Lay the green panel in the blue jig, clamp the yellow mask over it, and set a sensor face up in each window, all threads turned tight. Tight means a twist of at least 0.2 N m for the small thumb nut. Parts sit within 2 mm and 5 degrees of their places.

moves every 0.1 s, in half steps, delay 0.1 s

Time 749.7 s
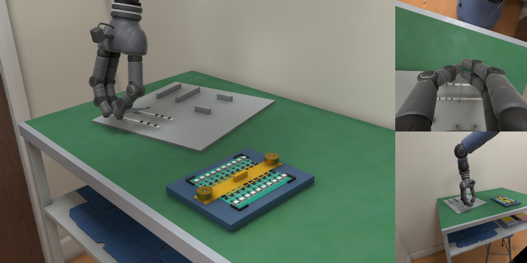C525 R453586477480596479420497560000t500490677i515510678m485510677e481448400

R531438442493508504500e513458451
R544460421492510507500e523476436
R550484408491510508500e529494430
R555498403491510508500e529506430
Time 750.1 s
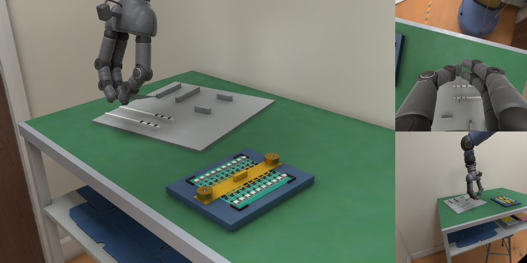C525 R460576464476594476423497564000t500490677i515510678m485510677e484439389

R553498404490512506500e524500430
R552498402490512506500e521500432
R552496402491510508500e518502436
R554498401491510508500e517502437
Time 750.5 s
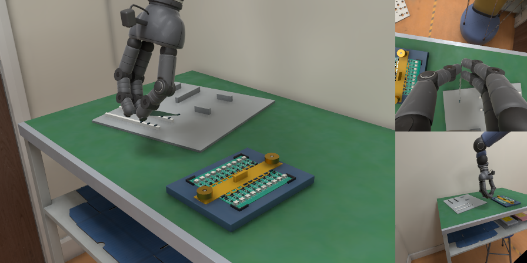C525 R472576443469591473429497570000t500490677i515510678m485510677e489439373

R553498404491510508500e514504441
R553498404491512508500e512502445
R553498404491510508500
R552500407492510507500
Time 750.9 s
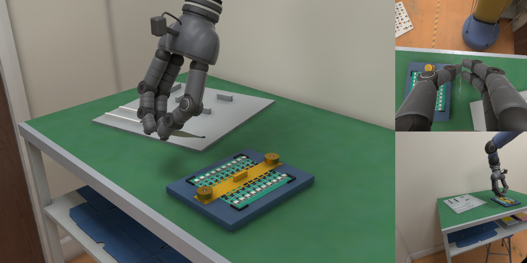C525 R485576420461587470436497576000t500490677i515510678m485510677e493438356

R544508416492510507500
R530522441
R517530469497502502500
R504522491
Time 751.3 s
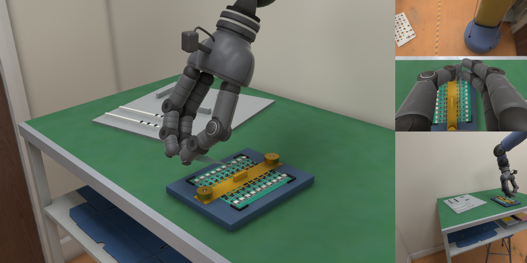C525 R492580407456585470440497580000t500490677i515510678m485510677e494441348

R499506498497500499500
hold
hold
hold
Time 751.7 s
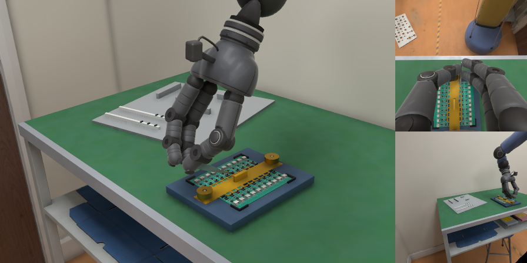C525 R493582406456584469440498580000t500490677i515510678m485510677e495443349

hold
hold
R495502503
R495504503
R495502503
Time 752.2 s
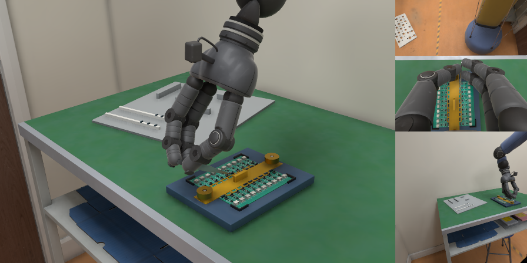C525 R492582406456584469440498580000t500490677i515510678m485510677e495443349

R497500502
R498500501
R498502501
hold
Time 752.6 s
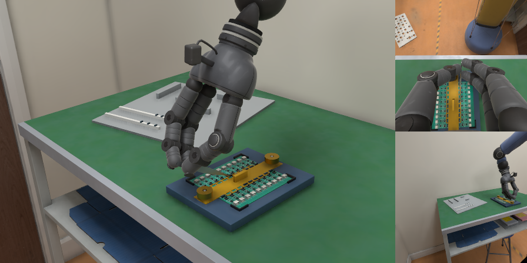C525 R492583407456584469440498580000t500490677i515510678m485510677e495444350

hold
R498498501
hold
R498498501
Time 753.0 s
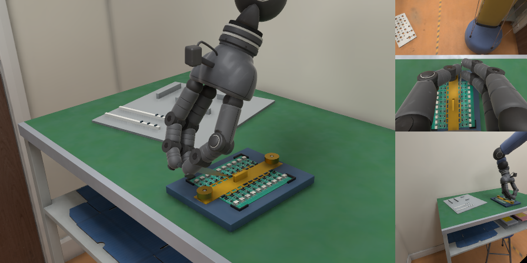C525 R492584407456584469440498580000t500490677i515510678m485510677e495444350

hold
hold
hold
hold
hold
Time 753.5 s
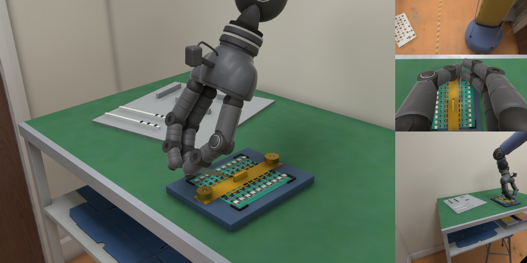C525 R492584407456584469440498580000t500490677i515510678m485510677e495444350

hold
Rt500512495i500490496m500492497
Rt500510496i500491497m500493498
Rt500508497i500493497m500494498
Rt500507497m500495498
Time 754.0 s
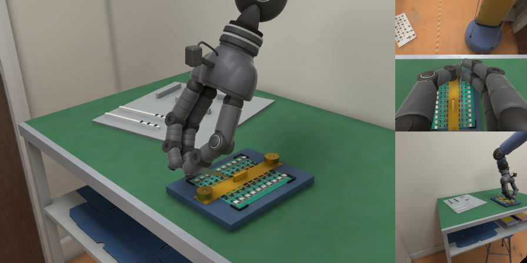C525 R492584407456584469440498580000t500490677i515510678m485510678e495444350

Ri500494497
Rt500507497m500496498
Rt500506497
Ri500494498
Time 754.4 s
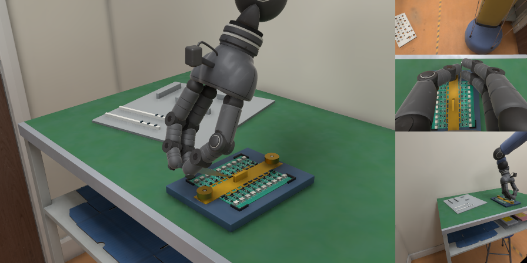C525 R492584407456584469440498580000t500490677i515510678m485510678e495444350

Rt500506498
Ri500495498
Rt500506498m500496499
hold
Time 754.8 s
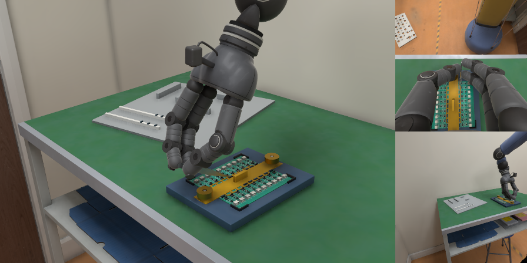C525 R492584407456584469440498580000t500489677i515510678m485511678e495444350

Rt500505498
R498494501m500497499e498494508
R495488503e497494511
R486476515501498497500i500496498
R473468532502496496500
R456474556504492495500
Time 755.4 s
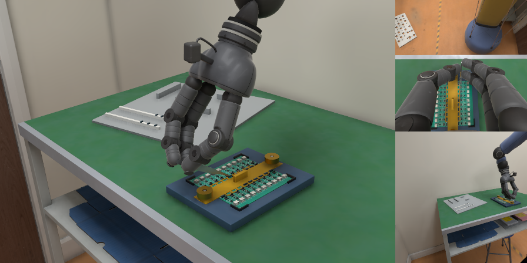C525 R492582408457585469439498579000t500489677i515510678m485511678e494442351

R439488575506490494500
R430494587507488492500e493498551
R429496588508488490500e489494557
R429496588509488492500
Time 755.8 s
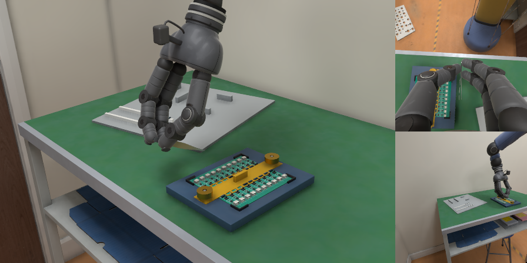C525 R481579422463588469434498575000t500489677i515510678m485511678e493440358

R429498588509488492500
R431498589511488491500
R430498587511488491500e483502563
R431496589510488494500e481500567
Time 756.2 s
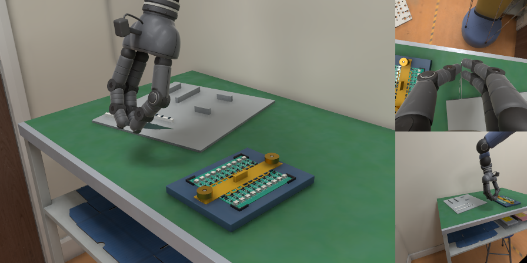C525 R467579441471592472427498568000t500489677i515510678m485511678e490440371

R430500587510488494500e479506568
R439518578510488494500e482518564
R449536563510490494500
R468544537507494496500
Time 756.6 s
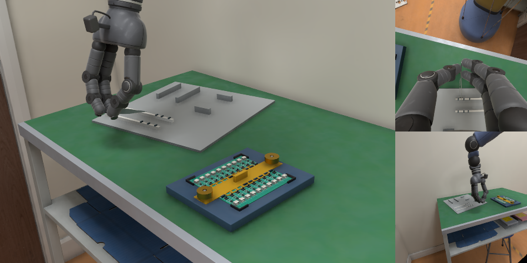C525 R453580458478595476421498561000t500489677i515510678m485511678e486441385

R486546513
R497528502
hold
R498496501
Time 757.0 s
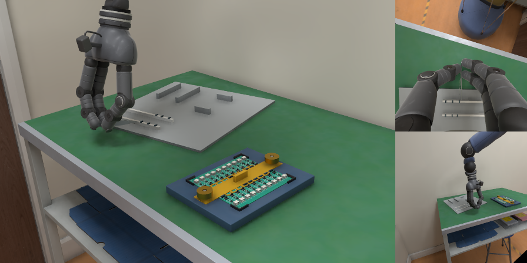C525 R449589463480595478419497559000t500489677i515510678m485511678e485447391

hold
hold
hold
hold
hold
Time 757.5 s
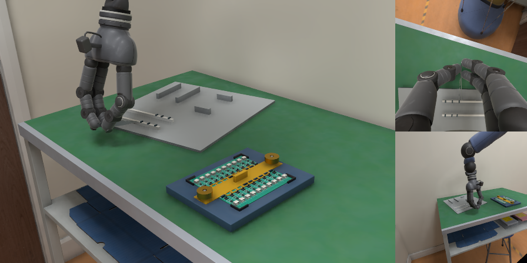C525 R449589464480596478420497559000t500489677i515510678m485511678e485447391

R501500502
R505502504i500497499m500496498
R505504504
R502502503
R499502503
